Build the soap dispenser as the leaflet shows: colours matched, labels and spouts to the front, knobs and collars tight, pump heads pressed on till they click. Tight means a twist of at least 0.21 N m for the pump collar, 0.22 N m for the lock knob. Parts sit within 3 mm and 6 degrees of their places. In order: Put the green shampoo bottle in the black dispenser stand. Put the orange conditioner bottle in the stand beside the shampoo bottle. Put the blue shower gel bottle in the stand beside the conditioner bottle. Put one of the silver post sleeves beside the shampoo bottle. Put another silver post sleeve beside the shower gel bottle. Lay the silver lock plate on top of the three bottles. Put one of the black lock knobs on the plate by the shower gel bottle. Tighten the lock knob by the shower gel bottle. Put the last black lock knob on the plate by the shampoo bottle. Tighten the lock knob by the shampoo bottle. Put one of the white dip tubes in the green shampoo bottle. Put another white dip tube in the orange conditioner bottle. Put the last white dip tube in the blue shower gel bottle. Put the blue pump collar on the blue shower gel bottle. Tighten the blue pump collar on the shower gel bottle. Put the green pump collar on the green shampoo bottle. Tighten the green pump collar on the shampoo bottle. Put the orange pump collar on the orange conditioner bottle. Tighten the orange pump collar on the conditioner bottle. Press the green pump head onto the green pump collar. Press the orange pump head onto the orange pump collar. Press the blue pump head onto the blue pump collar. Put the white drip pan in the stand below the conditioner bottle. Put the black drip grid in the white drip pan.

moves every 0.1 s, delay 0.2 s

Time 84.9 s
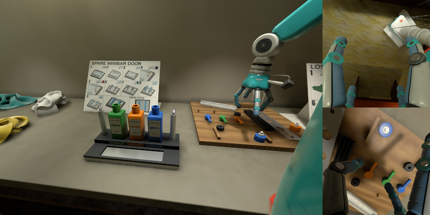C523 R589548365499600500407500537058t500461623i597500608m500533623r403500608e612445317 L399469221500600500570500572126t500573623i573500623m500427623r427500623e384449159 E454523

R551511517501489500500t500502500i501500499m500501500r499500499
R550511516500489500500i501500499
R544509514500491499500r498500498
R533507510500493499500r497500497
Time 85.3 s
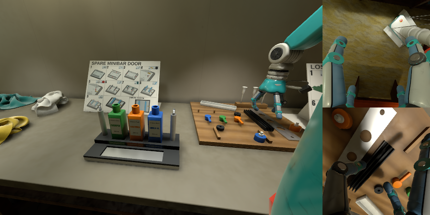C523 R612554373499600500402499521050t500466622i595500609m500530622r406500611e612449320 L399469221500600500570500572126t500573623i573500623m500427623r427500623e384449159 E454523

R520504506501496500500
R509500503501498500500
R502499500
hold
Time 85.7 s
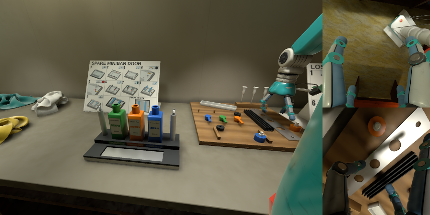C523 R624557376499600500401499513055t500466623i595500610m500534623r406500611e609455325 L399469221500600500570500572126t500573623i573500623m500427623r427500623e384449159 E454523

hold
hold
R505508499
R508517499
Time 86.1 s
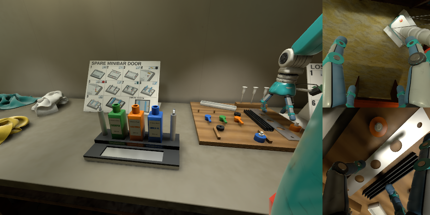C523 R625557377500600500401500513055t500466623i595500610m500534623r406500611e609455325 L399469221500600500570500572126t500573623i573500623m500427623r427500623e384449159 E454523

R506519499
R503515500
R500508499
R498503500
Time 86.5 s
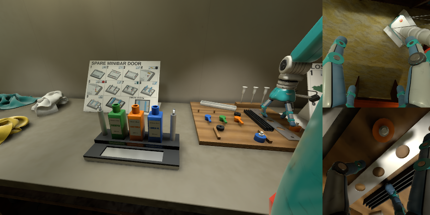C523 R627564376500600500401500512055t500466623i595500610m500534623r406500610e608459328 L399469221500600500570500572126t500573623i573500623m500427623r427500623e384449159 E454523

R497500500
R496498501
R495498501
R495498500
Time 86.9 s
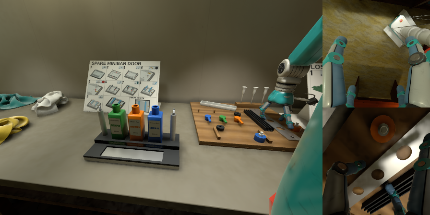C523 R626566376500600500401500512055t500466623i595500610m500534623r406500610e607461329 L399469221500600500570500572126t500573623i573500623m500427623r427500623e384449159 E454523

R495498500
R496498500
R497499500
R498499500
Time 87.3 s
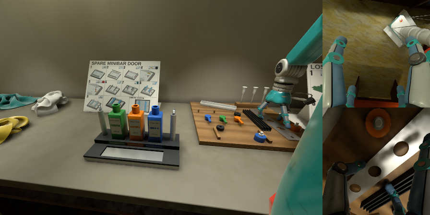C523 R624566377500600500401500513055t500466623i595500610m500534623r406500610e607460329 L399469221500600500570500572126t500573623i573500623m500427623r427500623e384449159 E454523

Rm500501500
R501498499
R504498499
R506499499
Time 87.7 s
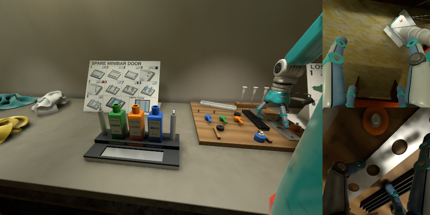C523 R623566377500600500401500512055t500466623i595500610m500534623r406500610e607460329 L399469221500600500570500572126t500573623i573500623m500427623r427500623e384449159 E454523

R505500499
R503500499
R501500500
R501500500
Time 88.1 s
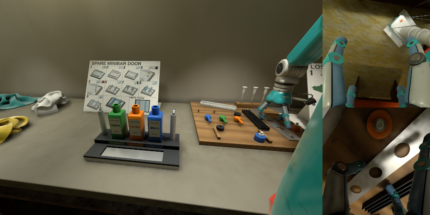C523 R625566377500600500401500513056t500466623i595500610m500535623r406500610e607461329 L399469221500600500570500572126t500573623i573500623m500427623r427500623e384449159 E454523

hold
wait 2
R500499499
R500501499
R500501500
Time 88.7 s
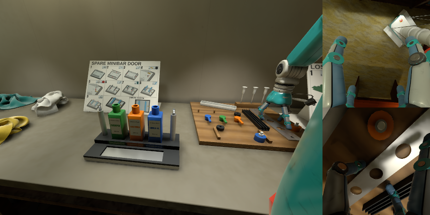C523 R625567377500600500401500513056t500466623i595500610m500535623r406500610e607461329 L399469221500600500570500572126t500573623i573500623m500427623r427500623e384449159 E454523

R500501500
R500501500
R501502500
R501502499
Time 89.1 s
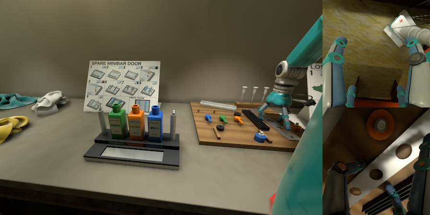C523 R625567377500600500401500513056t500466623i595500610m500535623r406500610e607462329 L399469221500600500570500572126t500573623i573500623m500427623r427500623e384449159 E454523

R500499500
hold
Rt500499500
R500499499
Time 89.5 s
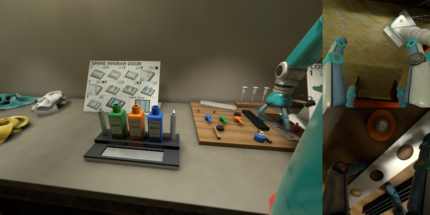C523 R625568377500600500401500513055t500466623i595500610m500535623r406500610e607462330 L399469221500600500570500572126t500573623i573500623m500427623r427500623e384449159 E454523

hold
Rt500499501
Rt500502501m500497501r498500498
R500498499t500504500m500496500
R500498499t500505500m500495500
Rt500506500m500495500
Rt500505500m500495500
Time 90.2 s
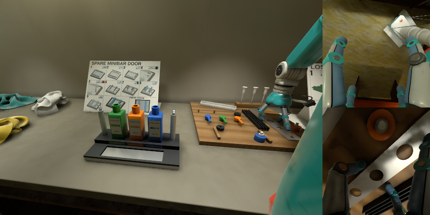C523 R625568377500600500401500512052t500467623i595500610m500533623r406500611e607462330 L399469221500600500570500572126t500573623i573500623m500427623r427500623e384449159 E454523

Rt500501500m500495500
Rt500502499m500499499
Rt500508497i500500499m500491497r498500498
Ri499500500r499500499
Rt500507498
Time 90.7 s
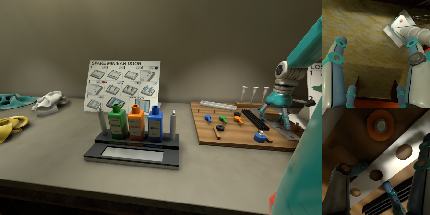C523 R625568376500600500401500513044t500471624i595500610m500528623r406500611e607462330 L399469221500600500570500572126t500573623i573500623m500427623r427500623e384449159 E454523

Ri501500500r499500499
Rt500503499m500493498r500500499
Rt500504499i501500499m500491497
Rt500505499i499500501m500490497r499500499
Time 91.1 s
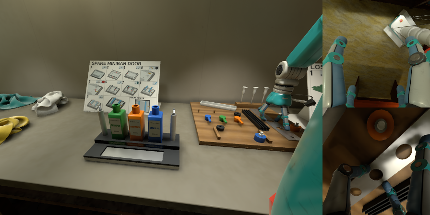C523 R625567377500600500401500513035t500477622i591500613m500525622r408500612e607462330 L399469221500600500570500572126t500573623i573500623m500427623r427500623e384449159 E454523

R500501500t500506498i497500502m500489496r498500499
Rt500507497m500487495
hold
Rt500509497i497500502m500485494r500500499
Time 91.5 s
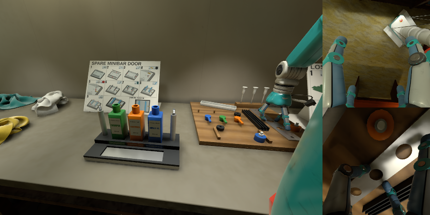C523 R625567377500600500401500513035t500477622i592500612m500525622r410500614e607462330 L399469221500600500570500572126t500573623i573500623m500427623r427500623e384449159 E454523

R500502500t500510496i497500502m500484493r502500501
Rt500511496i497500502m500482493r503500502
Rt500512495i497500502m500481492r504500503
Rm500480491r504500503
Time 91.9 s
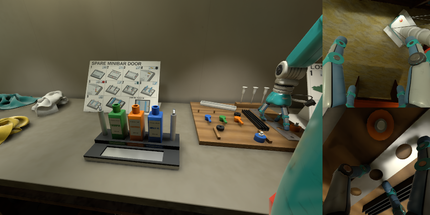C523 R625567377500600500401500513035t500477622i587500615m500525622r410500613e607462330 L399469221500600500570500572126t500573623i573500623m500427623r427500623e384449159 E454523

Rt500513494i498500502m500479490r505500503
Rt500514493i498500501m500478489
Rt500515493i498500501m500476488r503500502
hold
Rt500517492i498500501m500474487r502500501
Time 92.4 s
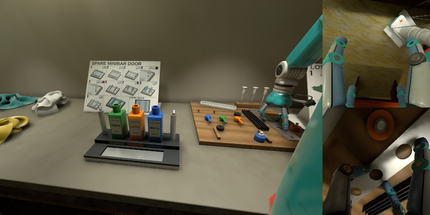C523 R625567377500600500401500513034t500477622i584500618m500525622r416500617e607462330 L399469221500600500570500572126t500573623i573500623m500427623r427500623e384449159 E454523

Rm500473486r502500501
Rt500518491i498500501m500472485r502500501
Rt500519490i498500501m500471484r502500501
Rt500520490i498500501m500470483
Rt500521489i498500501m500469482r502500501
R500501500i498500501m500468481r502500501
R500495499t500522488i497500501m500467480r502500501
R499488499t500523487i497500501m500466479r502500501
R498481499i498500501m500465477r502500501
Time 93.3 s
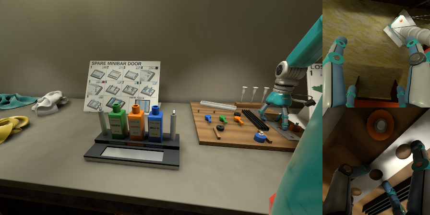C523 R625567377500600500401500513034t500477622i580500619m500525622r420500620e607462330 L399469221500600500570500572126t500573623i573500623m500427623r427500623e384449159 E454523

R495478498t500524486i499500501m500464476r502500501
R493480498
R491482498i498500501r502500501
R488484497500497500500
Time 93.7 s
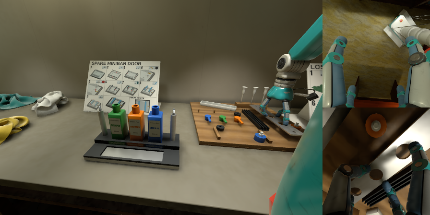C523 R623560376500600500401500513034t500477622i577500621m500525622r422500621e608457327 L399469221500600500570500572126t500573623i573500623m500427623r427500623e384449159 E454523

R487485496500495500500
R486486496500495500500
R486487495500495500500
R485488495500494500500
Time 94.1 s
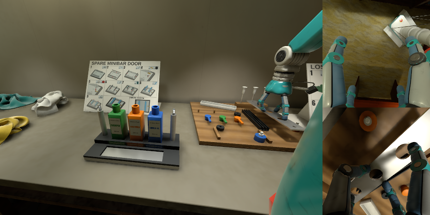C523 R618554375500600500400500508034t500477622i576500621m500525622r424500621e610452322 L399469221500600500570500572126t500573623i573500623m500427623r427500623e384449159 E454523

R484489496500494500500
R484489496500494501500
R484490495500494501500
R484490495500495500500
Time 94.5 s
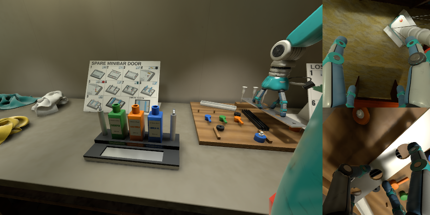C523 R611550373500600500400500499034t500477622i576500621m500525622r424500621e612448319 L399469221500600500570500572126t500573623i573500623m500427623r427500623e384449159 E454523

R483491495500495500500
R483491495500494500500
R483492495500494500500
R483492495500494500500
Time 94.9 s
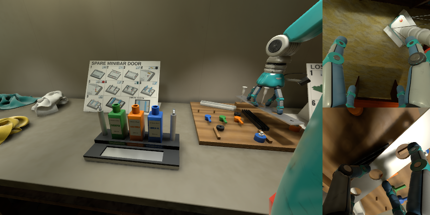C523 R604547371500600500400500491034t500477622i576500621m500525622r424500621e613446317 L399469221500600500570500572126t500573623i573500623m500427623r427500623e384449159 E454523

R483492495500494500500
R483492495500495500500
R483493495500495500500
R483493495500494500500
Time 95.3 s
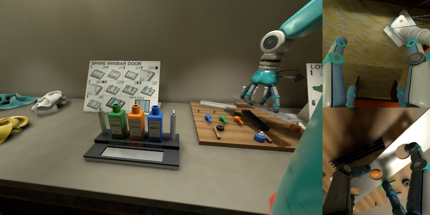C523 R596544369500600500402500482034t500477622i576500621m500525622r424500621e613444316 L399469221500600500570500572126t500573623i573500623m500427623r427500623e384449159 E454523

R483493495500494500500
R483494495500494500500
R482494495500494500500
R482494494500495500500
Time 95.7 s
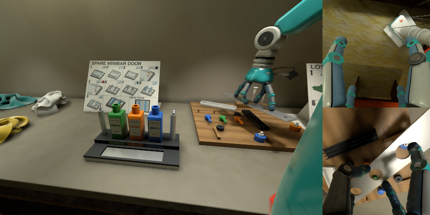C523 R588542367500600500404500473034t500477622i576500621m500525622r424500621e613444315 L399469221500600500570500572126t500573623i573500623m500427623r427500623e384449159 E454523

R482493495500495500500
R482494495500494500500
R482494495500494501500
R483494495500494501500
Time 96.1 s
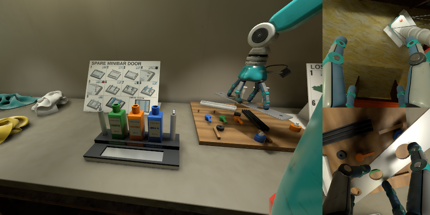C523 R582540365500600501406500466034t500477622i576500621m500525622r424500621e612444316 L399469221500600500570500572126t500573623i573500623m500427623r427500623e384449159 E454523

R483494495500494500500
R483495495500495500500
R482495495500495500500
R482494495500494500500
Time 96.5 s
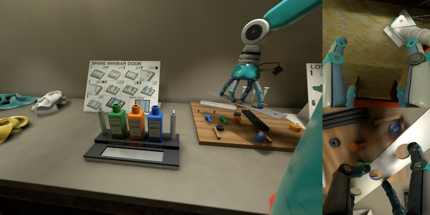C523 R573538363500600500410500457034t500477622i576500621m500525622r424500621e612444317 L399469221500600500570500572126t500573623i573500623m500427623r427500623e384449159 E454523

R482494494500494500500
R483495495500494500500
R483495495500494500500
R482495495500495500500
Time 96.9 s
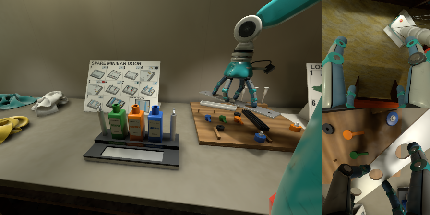C523 R565537361500600500414500449034t500477622i576500621m500525622r424500621e611445319 L399469221500600500570500572126t500573623i573500623m500427623r427500623e384449159 E454523

R482495495500495500500
R482495494500494500500
R482495495500494500500
R483494495500494500500
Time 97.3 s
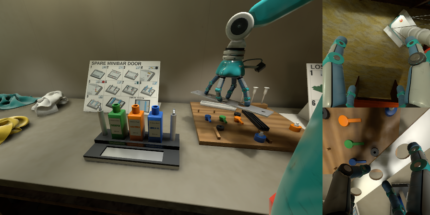C523 R557536359500600500419500442034t500477622i576500621m500525622r424500621e609447322 L399469221500600500570500572126t500573623i573500623m500427623r427500623e384449159 E454523

R483495495500494500500
R482495495500495500500
R482495495500495500500
R483494495500494500500
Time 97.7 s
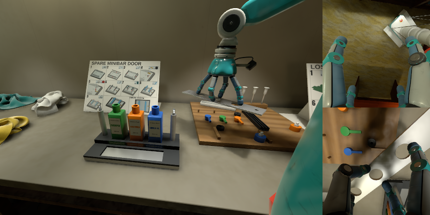C523 R549534357500600500424500435034t500477622i576500621m500525622r424500621e607449325 L399469221500600500570500572126t500573623i573500623m500427623r427500623e384449159 E454523

R482494494500494501500
R482495494500494501500
R483495495500495500500
R482495495500495500500
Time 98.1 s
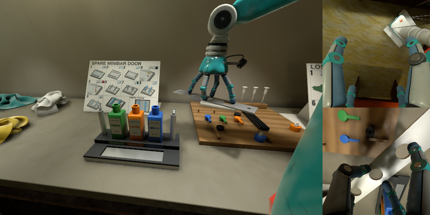C523 R542533355500600500429500429034t500477622i576500621m500525622r424500621e604452329 L399469221500600500570500572126t500573623i573500623m500427623r427500623e384449159 E454523

R482495495500494500500
R483495495500494500500
R482495495500494500500e489502509
R482495494500494500500
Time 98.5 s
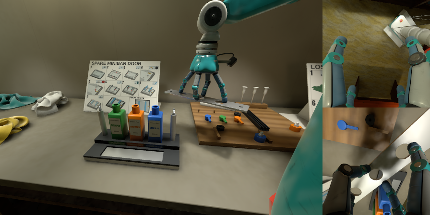C523 R534532353500600500436500423034t500477622i576500621m500525622r424500621e600455333 L399469221500600500570500572126t500573623i573500623m500427623r427500623e384449159 E454523

R482494495500495500500
R483495495500495500500
R483495495500494500500
R482495494500494500500
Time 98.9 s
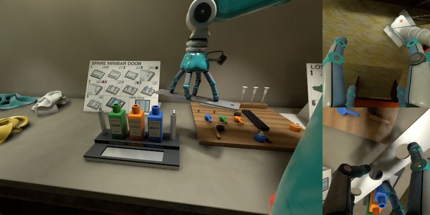C523 R525530351500600500443500418034t500477622i576500621m500525622r424500621e594457337 L399469221500600500570500572126t500573623i573500623m500427623r427500623e384449159 E454523

R482495494500494500500
R482495495500495501500
R483496495500495500500
R483496494501494500500
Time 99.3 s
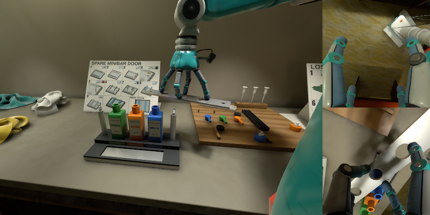C523 R518529349500600500450500413034t500477622i576500621m500525622r424500621e588459341 L399469221500600500570500572126t500573623i573500623m500427623r427500623e384449159 E454523

R482495494501494500500
R482495495500494500500
R482496495500494500500
R483496495500495500500
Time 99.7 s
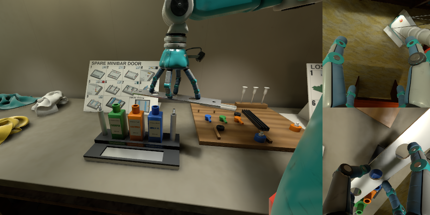C523 R509528346500600500459500409034t500477622i576500621m500525622r424500621e581462344 L399469221500600500570500572126t500573623i573500623m500427623r427500623e384449159 E454523

R483496494500495501500
R482496494500494501500
R482496495500494500500
R483496495500494500500
